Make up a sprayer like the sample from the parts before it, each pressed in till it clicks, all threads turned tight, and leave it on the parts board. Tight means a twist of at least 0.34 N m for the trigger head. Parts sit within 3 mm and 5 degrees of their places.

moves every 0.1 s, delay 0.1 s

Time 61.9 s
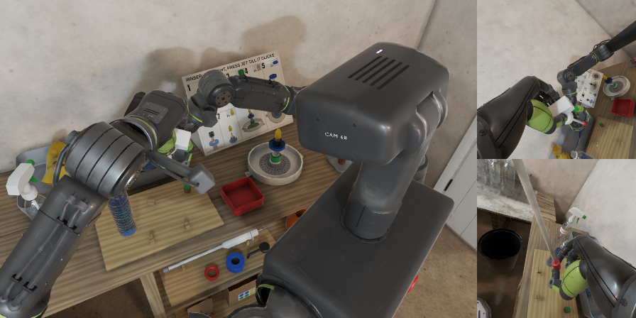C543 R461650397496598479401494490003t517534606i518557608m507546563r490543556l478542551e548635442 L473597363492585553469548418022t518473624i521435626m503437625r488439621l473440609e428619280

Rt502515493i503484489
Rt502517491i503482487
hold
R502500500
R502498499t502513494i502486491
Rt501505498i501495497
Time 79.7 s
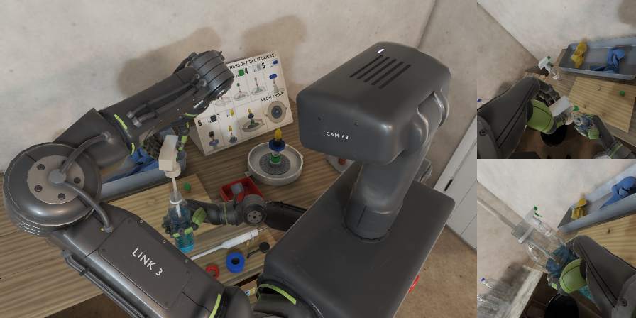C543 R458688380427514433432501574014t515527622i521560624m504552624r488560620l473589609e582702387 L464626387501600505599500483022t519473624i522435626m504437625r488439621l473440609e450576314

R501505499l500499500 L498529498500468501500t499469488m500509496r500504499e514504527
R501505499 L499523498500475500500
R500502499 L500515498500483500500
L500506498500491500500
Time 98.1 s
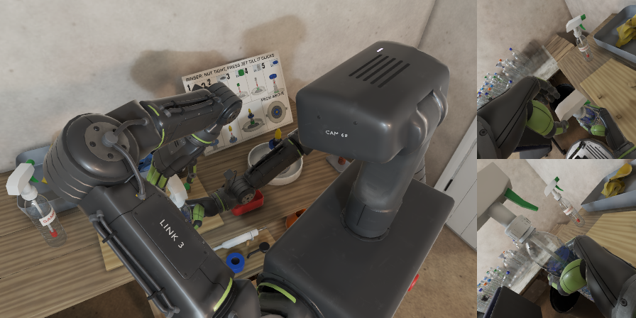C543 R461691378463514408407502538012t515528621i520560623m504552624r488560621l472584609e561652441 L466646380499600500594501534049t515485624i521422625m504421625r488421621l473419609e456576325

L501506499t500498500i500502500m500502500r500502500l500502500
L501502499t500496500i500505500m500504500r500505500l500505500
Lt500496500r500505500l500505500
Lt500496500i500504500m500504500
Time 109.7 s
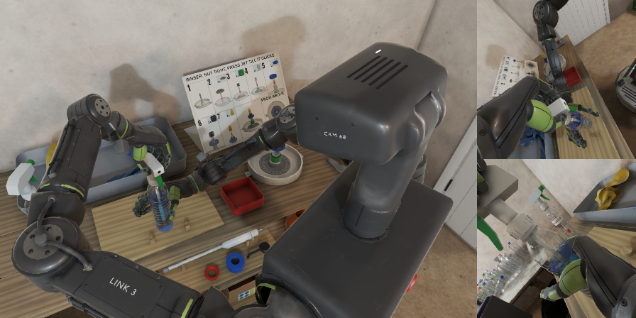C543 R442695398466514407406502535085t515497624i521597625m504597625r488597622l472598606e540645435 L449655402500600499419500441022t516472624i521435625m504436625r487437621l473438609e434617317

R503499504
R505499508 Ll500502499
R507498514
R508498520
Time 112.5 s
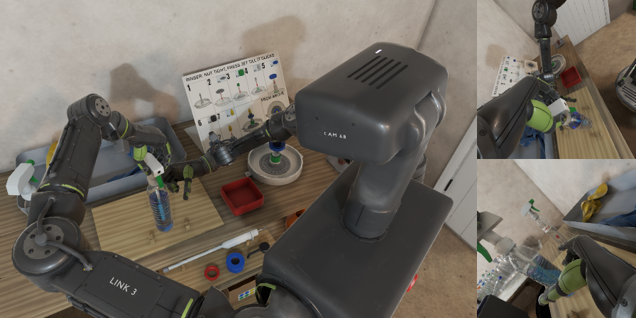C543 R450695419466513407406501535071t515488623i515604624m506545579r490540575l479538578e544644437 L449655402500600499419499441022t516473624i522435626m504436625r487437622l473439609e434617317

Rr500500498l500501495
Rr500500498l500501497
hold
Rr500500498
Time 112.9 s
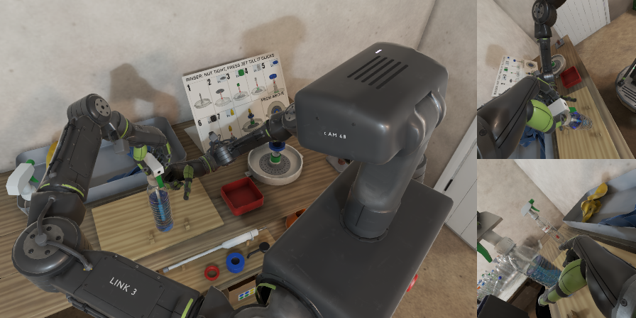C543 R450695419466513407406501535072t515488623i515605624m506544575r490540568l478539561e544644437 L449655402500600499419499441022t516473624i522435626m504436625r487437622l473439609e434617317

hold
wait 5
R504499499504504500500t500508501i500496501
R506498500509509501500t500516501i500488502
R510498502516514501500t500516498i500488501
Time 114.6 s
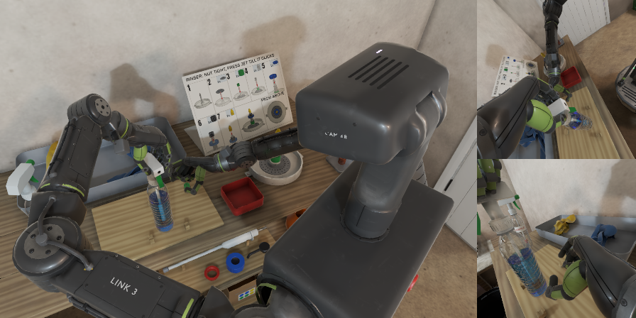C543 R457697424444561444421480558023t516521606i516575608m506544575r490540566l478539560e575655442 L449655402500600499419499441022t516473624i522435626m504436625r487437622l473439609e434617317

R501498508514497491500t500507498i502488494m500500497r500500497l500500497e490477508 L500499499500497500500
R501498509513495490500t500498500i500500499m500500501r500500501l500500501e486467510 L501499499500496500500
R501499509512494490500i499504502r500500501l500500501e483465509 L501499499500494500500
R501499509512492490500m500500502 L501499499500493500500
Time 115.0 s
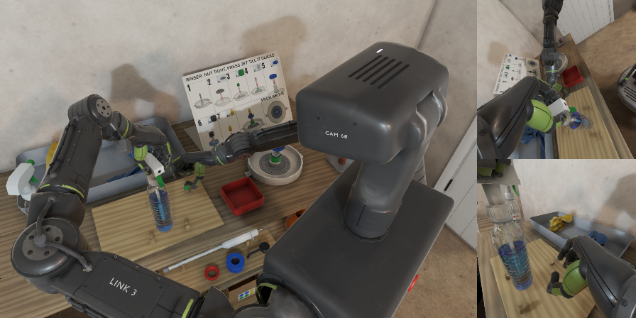C543 R458697429454578457416479550013t516527605i518567605m506544572r490540564l479539558e573647445 L449655403500600500422499438022t516473624i522436626m504436625r487437622l473439609e433617316

R500500509512491490500 L502499499500493500500
R500499510512490490500 L502499499501493500500
R500500510511488490500 L502499499501494500500
R499501510510487491500 L501499499500494500500
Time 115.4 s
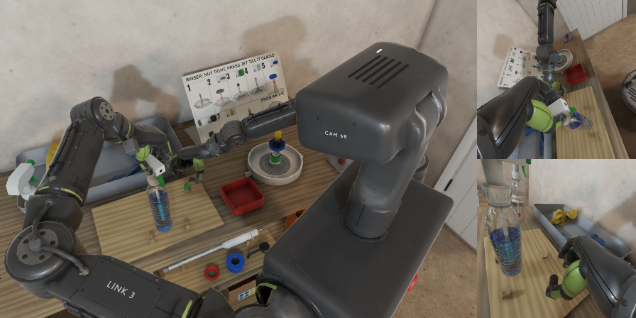C543 R459698434471590466408484536022t516521606i516573608m506544574r490540566l478539559e565632447 L450655403500600500429499430022t516473624i522436626m504436625r487437622l473439609e432616314

R499502509510486492500 L501499500500493500500
R500503508510485493500 L501499500501494500500
R501505508511484494500 L502499499
R500507508511483496500 L501499499500499500500
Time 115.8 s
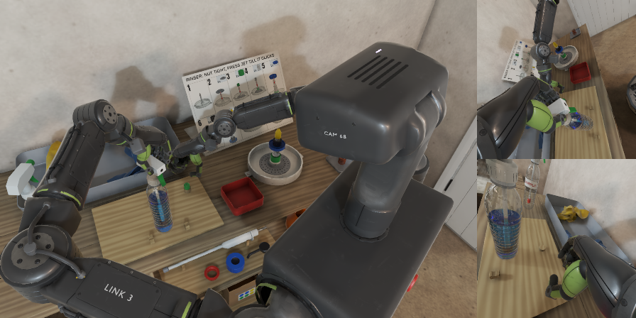C543 R459700439488596476401491514022t517521606i516573608m506544574r490540566l478539559e559631446 L450655403500600500435499424022t516473624i522436625m504436625r487437622l473439609e432616312

R500509509511482498500 L501499499500499500500
R502510509511481500500
R503511508510482502500
R502510505508485503500
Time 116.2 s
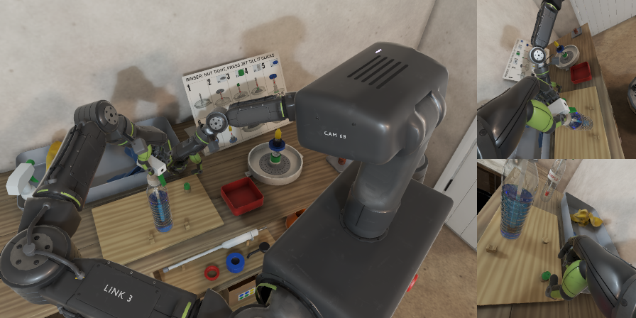C543 R459704443496599490401495486022t517521606i516573608m506544574r490540566l478539559e555636444 L450655403500600500436499423022t516473624i522436625m504436625r487437622l473439609e432616312

R501508503506490503500
R501506501503495502500
R501506499
R500505499
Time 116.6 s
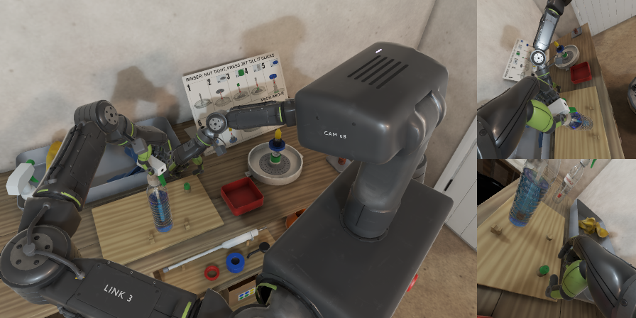C543 R459708446493600498405493470022t517521606i516573608m506544574r490540566l478539559e555641443 L450655403499600499436499423022t516473624i522436626m504436625r487437622l473439609e432616312

R500505499
hold
R501500499
hold
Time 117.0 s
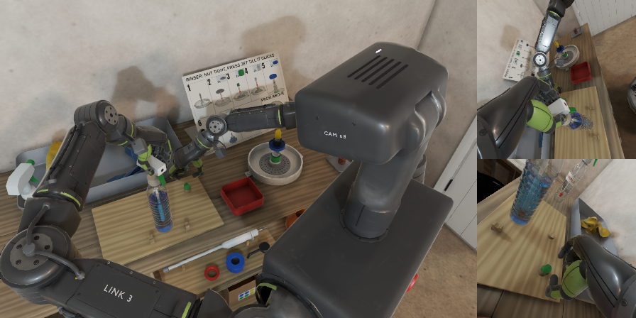C543 R459710446493600497405493470022t517521606i516573608m506544574r490540566l478539559e554643442 L450655403500600500436499423022t516473624i522436626m504436625r487437622l473439609e432616312

R501499499
hold
R500502498
R500506498
R499512498
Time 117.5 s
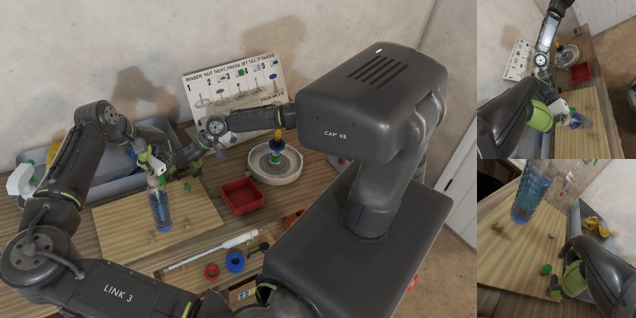C543 R459711446493600498405493470022t517521606i516573608m506544574r490540566l478539559e554643442 L450655403499600500436499423022t516473624i522436626m504436625r487437622l473439609e432616312

R499516498
R500516497e492508495
R500512498
R500508498
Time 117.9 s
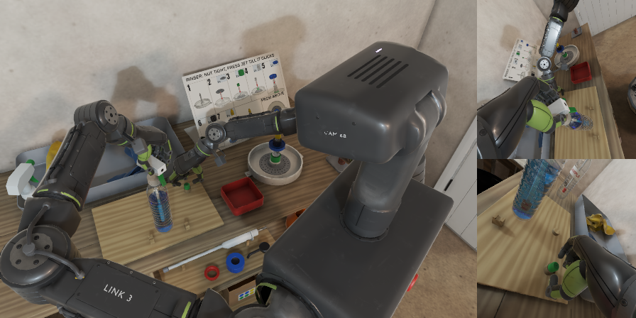C543 R459718445493600497405493470022t517521606i516573608m506544574r490540566l478539559e553646441 L450655403500600499436499423022t516473624i522436626m504436625r487437622l473439609e432616312

R500505499
hold
R501499499
Lt498468487r501505499l501503499
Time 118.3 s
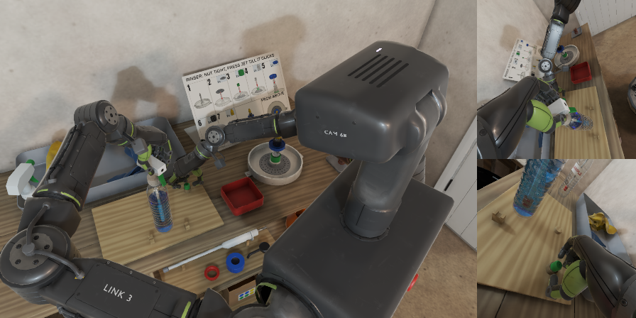C543 R458720445493600497405493470022t517521606i516573608m506544574r490540566l478539559e552648440 L450655403500600500436499423022t516473624i522436626m504436625r487437622l473439609e432615312

R501499499t501505500i501495500
hold
Ri501495500
Rt500502500i500495500
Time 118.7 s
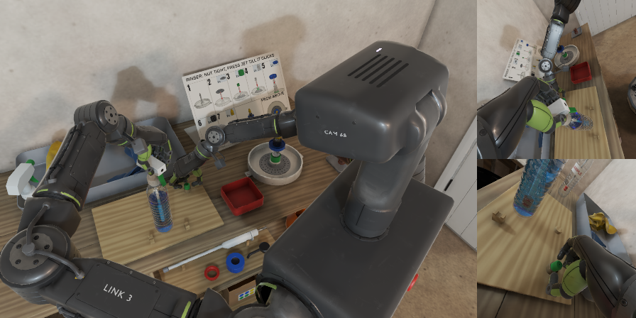C543 R458720445493600498405493470016t517525606i517568608m506544574r490540566l478539559e552648440 L450655403500600499436499423022t516473624i522436625m504436625r488437622l473439609e432615312

Ri500495500
Rt500502500i500495500
Rt500503500i500495500
Rt500504500i500495500
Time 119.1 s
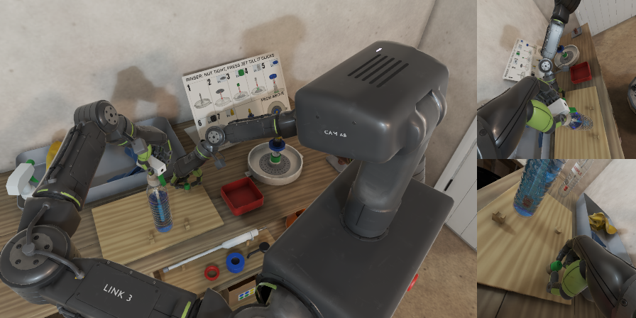C543 R458720445493600498405493470011t517527606i518563608m506544574r490540566l478539559e552648440 L450655403500600499436499423022t516473624i522436625m504436625r488437622l473439609e432615312

Rt500504500i501495500
Rt500504500i500499499
Rt501502499i501497498
Rt501504497i501493496m500500497r500500497l501500498
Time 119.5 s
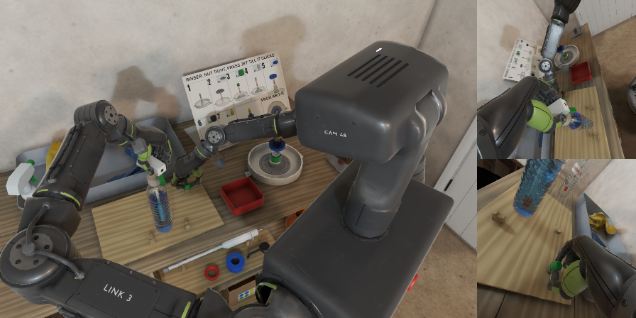C543 R458720445493600498405493470006t517531607i518561608m506544574r490540566l478539559e552648440 L450655403500600499436499423022t516473624i522436625m504436625r488437622l473439609e432615312

Rt501507496i502490495
Rm500500497r500500497l501501497
R501497499t500508496i502489494m500500497r500500497
R501496499m500500497r500500497l501500498
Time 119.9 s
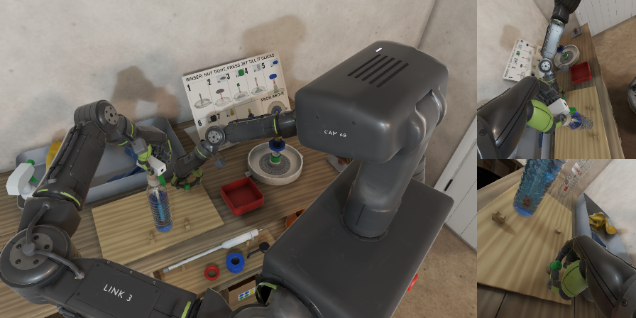C543 R458720445493600498405493470005t518531606i518560608m506544571r490540563l479540557e552648440 L450655403500600499436499423022t516473624i522436625m504436625r488437622l473439609e432615312

R501493499m500500497r500500497l500500498
R501491499
R500488499i502489495m500500497r500501497l500500498
R500485499
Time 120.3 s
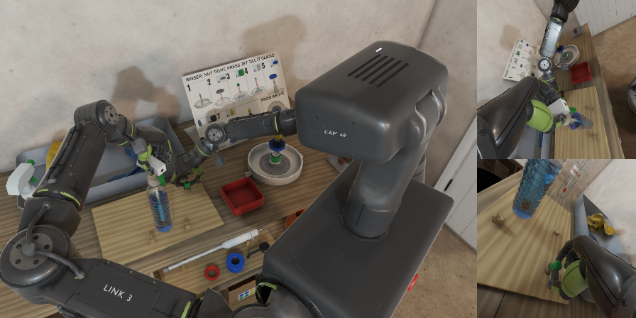C543 R458718445493600498405493470005t518531606i518560608m506544568r490540560l479540554e552647440 L450655403500600499436499423022t516473624i522436625m504436625r488437622l473439609e432615312

R501482498m500500497r500501498l500501498
R501481499
R501482499m500501498r500501498l500501498
R501486499
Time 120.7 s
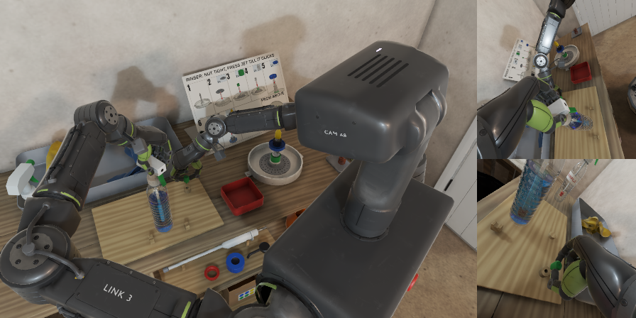C543 R458711445493600498405493470005t518531607i518560608m506544564r490541558l478541552e553643442 L450655403500600499436499423022t516473624i522436625m504436625r488437622l473439609e432615312

R501490499
Rm500501499r499502499l500501500
hold
hold
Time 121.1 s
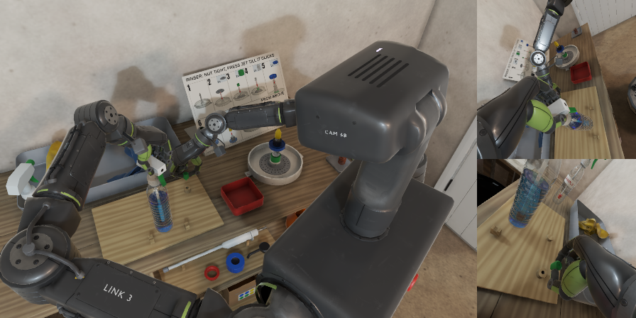C543 R458708445493600498405493470006t518531607i518560608m506545563r490543556l478542551e554641443 L450655403500600499436499423022t516473624i522436625m504436625r488437622l473439609e432615312

hold
R503496497503496500500
R506492494506492500500
R510487490510487500500e506488504
R513483486513483500500e508484505
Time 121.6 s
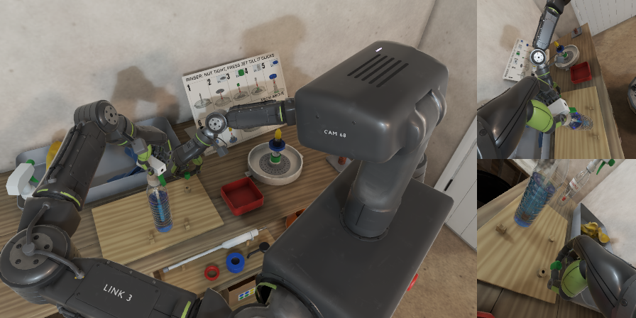C543 R460706444493600503408495462006t518531607i518560608m506546563r490543556l478542551e555640443 L450655403500600499436499423022t516473624i522436625m504436625r488437622l473439609e432615312

R514481483515481500500e508482505
R514481482515481500500e507483504
R514481481516482499500e505482503 L500499499
R514481480517482499500e506480503
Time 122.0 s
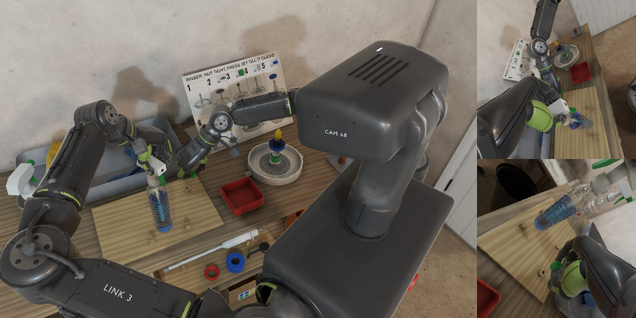C543 R466698438489597522422505438006t518531607i518560608m506546563r490543556l478542551e560632446 L450655403500600499436499423022t516473624i522436625m504436625r488437622l473439609e432615312

R513481478517483499500 Le501499502
R513480477518483499500
R510477477518484500500
R511483476518484499500
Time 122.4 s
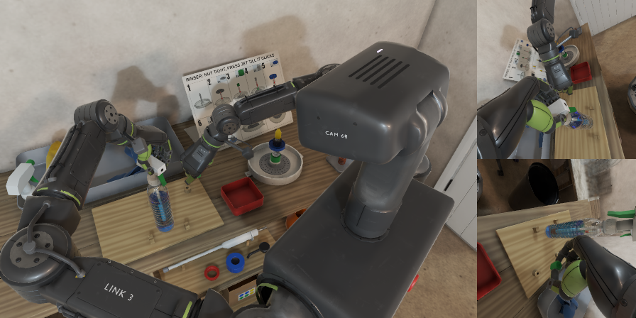C543 R471690430480588544440524424006t518531607i518560608m506546563r490543556l478542551e562622446 L450655403500600500436499423022t516473624i522436625m504437625r488438622l473439609e432614312

R510481475519484499500
R509480475519484499500
R508480475519485499500
R507481475519485500500
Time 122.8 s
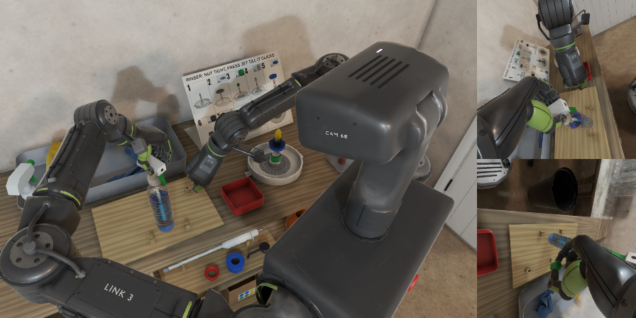C543 R475681421468573560458546422006t518531607i518560608m506546563r490543556l478542551e560614446 L450655403500600500436499423022t516473624i522436625m504437625r488438622l473439609e432615312

R505481474520485500500
R503481475520485500500
R501481475520485500500
R500481476520485500500
